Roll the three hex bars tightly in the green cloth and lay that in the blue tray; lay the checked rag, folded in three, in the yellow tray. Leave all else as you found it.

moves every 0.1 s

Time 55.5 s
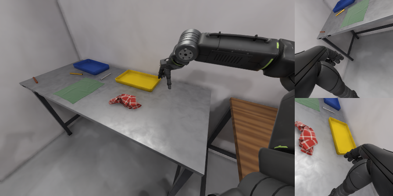C540 R515567363500600500468500595081t513490603i518589604m503590605r489590602l476588586e591528306 L349582283500600500532500405080t513510603i518411604m503411605r489410602l476412586e372552190 E481539

R501499499 L501499499
R501497499 L501497499
R501492499e499492500 L501492499e500493501
R501484499e500485500 L501484499e500485501
R501476499e499478500 L501475499e499478501
R501471499e499475501 L501470499e499476502
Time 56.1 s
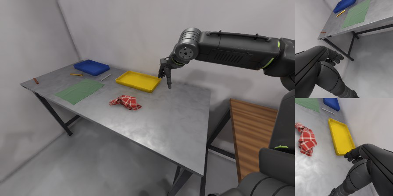C540 R515566363500600500468500595081t513490603i518589604m503590605r489590602l476588586e591528306 L349581283500600500532500405080t513510603i518411604m503411605r489410602l476412586e372552190 E481539

R501469499e499473501 L501469499e499475502
R501471499e499472501 L501470500e499473502
R501471499e500471500 L501470500e499472501
R501471499e500471500 L501471499e500471501
R501470499e499471500 L501470499e500472501
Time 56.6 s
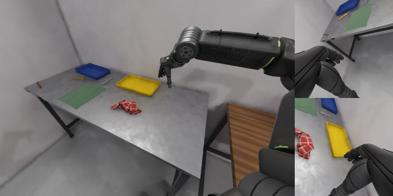C540 R515566363500600500468500595081t513490603i518589604m503590605r489590602l476588586e591527306 L349581284500600500532500405080t513510603i518411604m503411605r489410602l476412586e372551190 E481539

R501472499e499473500 L501472499e500473501
R501474499e499475501 L501474499e500475501
R501475499e500475501 L501475499e500475501
R501474500e500474501 L501474499e500474500
R501477499e500474501 L501476499e500473500
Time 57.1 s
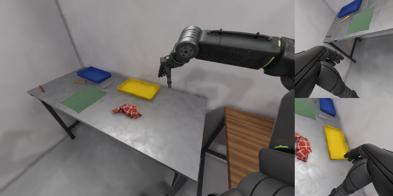C540 R515565363500600500468500595081t513490603i518589604m503590605r489590602l476588586e591528306 L349581283500600500532500405080t513510603i518411604m503411605r489410602l476412586e372552190 E481539

R501483499e500479501 L501482499e500477499
Re500487501
hold
hold
hold
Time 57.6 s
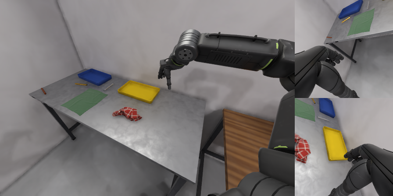C540 R515567363500600500468500595081t513490603i518589604m503590605r489590602l476588586e591528306 L349582283500600500532500405080t513510603i518411604m503411605r489410602l476412586e372552190 E481539

L501499499
Li499500500m500504500r500501500
Li498500500m500524497r500515501l500505502
Li496500500m501545480r500540492l503528506
Li496500500m501545466r502553468l506550491
Lm501527462r502538454l506548467
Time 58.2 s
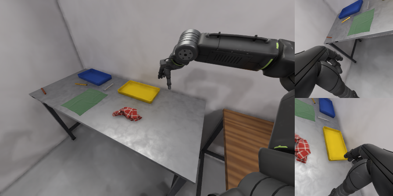C540 R515567363500600500468500595081t513490603i518589604m503590605r489590602l476588586e591528306 L349582283500600500532500405065t513510603i514411604m504454587r490451593l480441590e372552190 E481539

Lm500509476l502527462
Lm501502490l501505473
Lm501500497l501499492
Lr500500498l501500498
Ri499500500m500496500r500499500 Ll501500499
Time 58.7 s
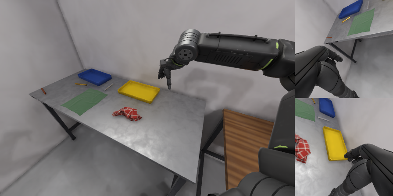C540 R515567363500600500468500595081t513490603i518589604m503589605r489590602l476588586e591528306 L349582283500600500532500405060t513511603i513412604m505463562r491466556l482468552e372552190 E481539

Ri498500500m500476497r500485501l500495502
Ri496500500m501455480r501459492l503472506
Ri496500500m502455466r502447467l506450491 Ll500499499
Rm501473462r502463457l506452467
Rr501485466l501475462
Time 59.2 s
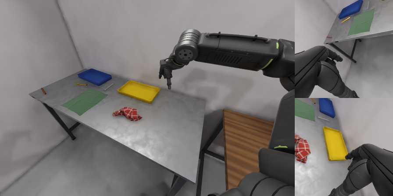C540 R515567363500600500468500595061t513490603i513588604m505537568r491534566l481532568e591528306 L349582283500600500532500405060t513511603i513412604m506463562r491466555l482467550e372552190 E481539

Rm500499491l501495475
Rm500500497r500499494l501501490
R502500499t500502501i500498501r500500496l501500496 L503499500t500498501i500502501
R503504498500499500500t500507501i500493499 L516499509500501500500t500493501i500507499
R504508496500497500500t500510499i500488494r500501499 L532499520500503500500t500490499i500512494
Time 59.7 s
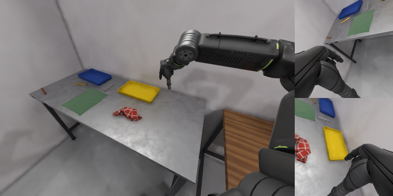C540 R516568363500600500467500594054t513493604i513582605m505537562r491533556l482533550e591529306 L351582285500600500532500405054t513507604i513418605m506463562r491466555l482467550e372552190 E481539

R504512495500496500500t500512494i500488489 L546498529500504500500t500488494i500512489
R505514494500496500500i500489488 L552498533500504500500i500511488
R505514494500496500500i500492492 L554498534500504500500i500508492
R505514494500496501500i500497496 L554498535501505500500i500503496
R505514493500496501500t499496490i500498499 L554498534501505500500t499504490i500502499
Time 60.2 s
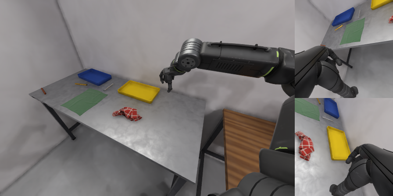C540 R517573361500600500462500593032t514508604i513567591m505537562r491534556l482533550e594532305 L369582297500600499527499404032t514492604i513433591m506463562r491466555l482467550e368555201 E481539

R505514493500496500500t499500488 L554498534501505500500t499500488
R505514493500495500500t500507491 L554498534500504500500t500493491
R505514494500495500500t500504500i501495499r500500499l500500499 L555499535500504500500t500496500i501505499m500500499l500500499e497506554
R505514494500495500500t499498500i500499500l500501500e504505497 L555499535500504500500t499502500i500501500m499500500l501500500e500498553
R504513494500496500500t500502498l500501500e507507496 L553498533501505500500t500498498l501500500e503490550
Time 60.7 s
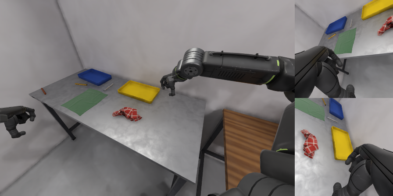C540 R518580358500600500456500590029t513509594i513564591m505537562r492534555l482533550e597536303 L393582313500600499520500402029t513491594i513436591m505463562r491466555l482467550e366559222 E481539

R504510494t500505497i500496499m500500499e505506497 L539498524t500495497i500504499m500501500l500500499e503490537
Rt500500498i500501500m500499500l500499500 Lt500500498i500499500l499500500
Rt500502499i500501500l500499500 Lt500498499i500499500l500500501
Rt500500499i499503501m500500501r500500501 Lt500500499i499497501l500500501
Lm500499501
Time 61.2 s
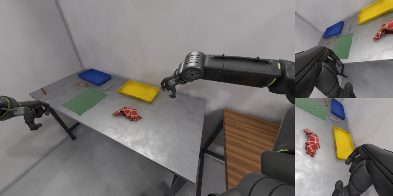C540 R519581357500600500455500589025t513513591i513565591m505536563r492534555l482533550e598537302 L400581317500600500518500402025t513487591i513435591m505464562r491466555l482467550e367556231 E481539

hold
hold
hold
L501499498
hold
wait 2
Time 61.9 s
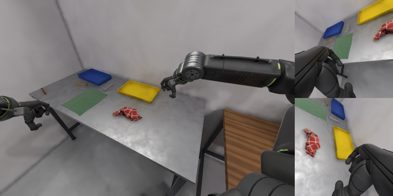C540 R519581357500600500455500589026t513513590i513565592m505537563r492534556l482533550e598537302 L400581317500600500518500402026t513487590i513435592m505463563r491466555l482467550e367556231 E481539

R501499499
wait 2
E507505
E528522
E555543
E572557
E567553
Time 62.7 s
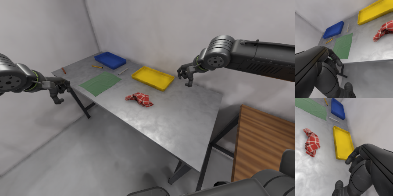C548 R542579352500600500472500596026t513513590i513565592m505537563r492534556l482533550e609534284 L418579334500600500500500400026t513487590i513435592m505463563r491466555l482467550e369554255 E491548

E544534
hold
hold
hold
hold
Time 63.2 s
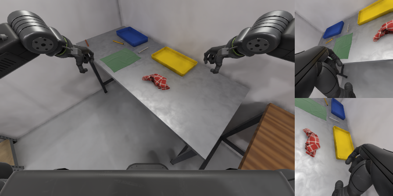C555 R559577345500600500486500599026t513513590i513565592m505537563r492534556l482533550e615532267 L434577346500600500484500401026t513487590i513435592m505463563r491466555l482467550e374552275 E500554

hold
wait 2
B502502499
B506506497
B510510495
B513514493
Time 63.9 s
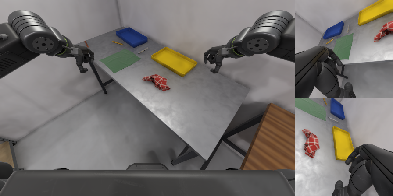C555 R559577345500600500486500599026t513513590i513565592m505537563r492534556l482533550e615532268 L434576346500600501484500401026t513487590i513435592m505463563r491466555l482467550e373552276 E500554

B516518491
B520521489
B523525488
B526528486
B530531485
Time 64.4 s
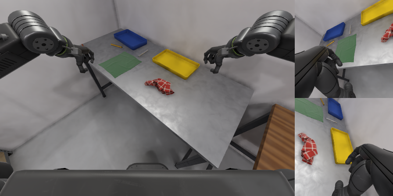C555 R559577345500600500486500599026t513513590i513565592m505537563r492534556l482533550e616532267 L434577346500600500484500401026t513487590i513435592m505463563r491466555l482467550e375552273 E500554

B533534483
B535537481
B538539480
B541541479
B543544478
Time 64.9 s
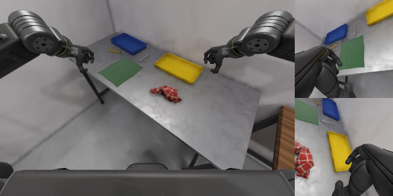C555 R559577345500600500486500599026t513513590i513565592m505537563r492534556l482533550e617532266 L434577346500600500484500401026t513487590i513435592m505463563r491466555l482467550e376552272 E500554

B544546477
B546548476
B548549475
B549551474
B550552474
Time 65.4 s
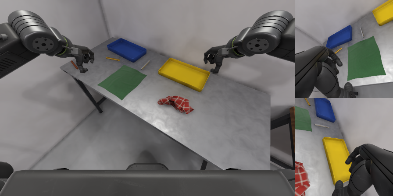C555 R559577345500600500486500599026t513513590i513565592m505537563r492534556l482533550e615532267 L434577346500600500484500401026t513487590i513435592m505463563r491466555l482467550e374552276 E500554

B551552474
B552552473
B552553473
B552553473
B551553473
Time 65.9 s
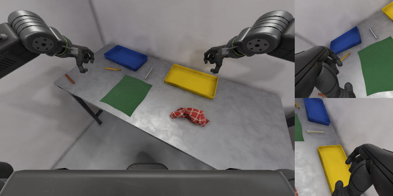C555 R559577345500600500486500599026t513513590i513565592m505537563r492534556l482533550e618532265 L434577346500600500484500401026t513487590i513435592m505463563r491466555l482467550e376552271 E500554

B550552474
B550551474
B549550475
B547549475
B546547476
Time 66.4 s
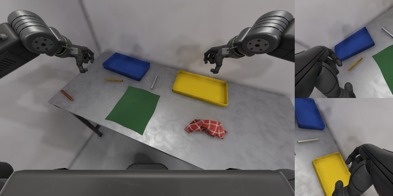C555 R559577345500600500487500599026t513513590i513565592m505537563r492534556l482533550e618532265 L434577346500600500484500401026t513487590i513435592m505463563r491466555l482467550e376552271 E500554

B544546477
B542544478
B540541479
B537538481
B534536482
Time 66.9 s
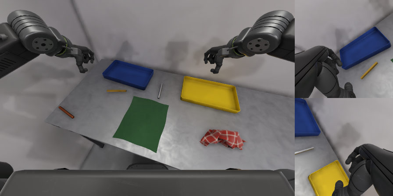C555 R559577344500600500487500599026t513513590i513565592m505537563r492534556l482533550e618532265 L434577346500600500484500401026t513487590i513435592m505463563r491466555l482467550e376552272 E500554

B532533483
B529530485
B525527487
B522523488
B519520490
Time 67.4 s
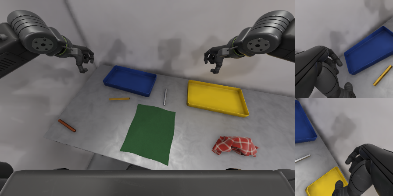C555 R559577344500600500486500599026t513513590i513565592m505537563r492534556l482533550e616532266 L434577346500600500484500401026t513487590i513435592m505463563r491466555l482467550e374552275 E500554

B516516492
B512513494
B508509496
B504505497
hold
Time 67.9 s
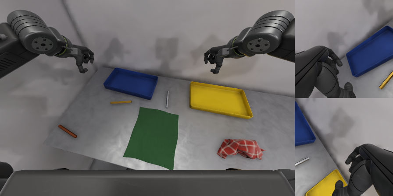C555 R559577344500600500487500599026t513513590i513565592m505537563r492534556l482533550e616532266 L434577346500600500484500401026t513487590i513435592m505463563r491466555l482467550e374552274 E500554

hold
hold
hold
hold
hold
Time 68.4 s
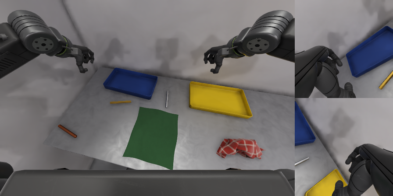C555 R559577345500600500486500599026t513513590i513565592m505537563r492534556l482533550e615532267 L434577346500600500484500401026t513487590i513435592m505463563r491466555l482467550e374552275 E500554

hold
hold
R495514502500492500500 L507521501500498500500e502502505
R488529505500485500500 L513544504500496500500e504506508
R484541508500479500500 L517562507500495500500
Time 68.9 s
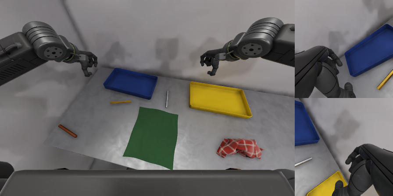C555 R557582346500600500477500597026t513513590i513565592m505537563r492534556l482533550e615533268 L436585347500600500487500401026t513488590i513435592m505463563r491466555l482467550e374552276 E500554

R482545510500476500500 L519568508500494500500
R482547510500475500500 L520569507500494500500
R482547509501475501500 L520569506501494500500
R481547508501475501500e489512524 L520569506501493500500
R481546508501475501500e486513527 L520570506501493499500
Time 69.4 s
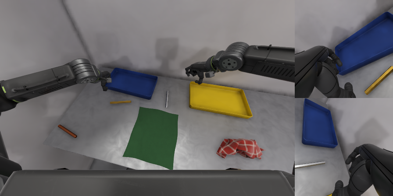C555 R550601350500600499446501584026t513513590i513565592m505537563r492534556l482533550e612538276 L444613350499600500496500400026t513488590i513435592m505463563r491466555l482467550e379562283 E500554

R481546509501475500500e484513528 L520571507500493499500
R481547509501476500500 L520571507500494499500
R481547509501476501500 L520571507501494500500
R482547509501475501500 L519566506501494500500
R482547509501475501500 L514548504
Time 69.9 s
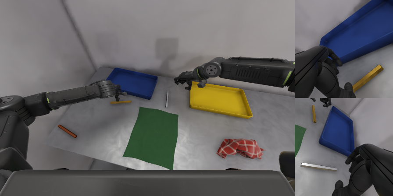C555 R542619354500600499420501560026t513513590i513565592m505537563r492534556l482533550e606546287 L452640354500600500504500400026t513488590i513435592m505463563r491466555l482467550e389576290 E500554

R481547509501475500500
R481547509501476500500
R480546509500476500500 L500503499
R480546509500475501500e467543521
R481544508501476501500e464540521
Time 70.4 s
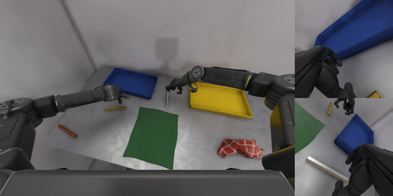C555 R536637358501600499406501533026t513513590i513565592m505537563r492534556l482533550e596562297 L453645354500600500506500400026t513488590i513435592m505463563r491466555l482467550e392580291 E500554

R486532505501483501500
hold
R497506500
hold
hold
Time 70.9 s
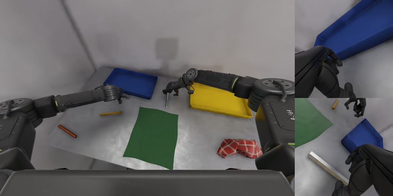C555 R532645360500600500402500519026t513513590i513565592m505537563r492534556l482533550e589569300 L453645354500600500506500400026t513488590i513435592m505463563r491466555l482467550e392580291 E500554

hold
L488499479500498500500
L476499458500496500500
L466499441500495500500
L465499438500495500500
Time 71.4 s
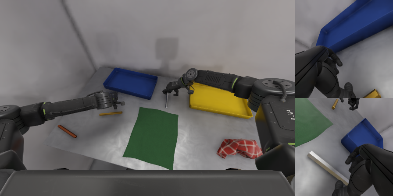C555 R532645360500600500402500519026t513513590i513565592m505537563r492534556l482533550e589569300 L446645341500600501509501400026t513488590i513435592m505463563r491466555l482467550e386580283 E500554

L474499454
L486500474
hold
hold
hold
